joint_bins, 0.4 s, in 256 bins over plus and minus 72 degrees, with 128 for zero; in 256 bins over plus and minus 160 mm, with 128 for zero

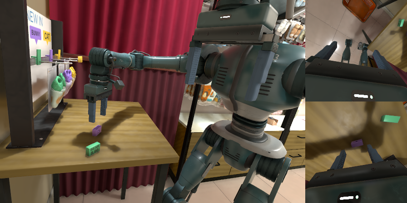R joints 79 56 -80 95 -96 92 -92, 485 -307 73, -1 -1 -100, 77 64 -1, 65. L joints 115 28 -90 98 114 -99 72, 417 81 274, 0 0 -100, 0 -100 0, 110. Torso joints 334. Base. Camera 688 231 304, -62 -74 -26, -78 61 14

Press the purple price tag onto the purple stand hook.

130 127 125 126 129 126 125 151 128 128 128 128 128 128 128 255 129 128 128 128
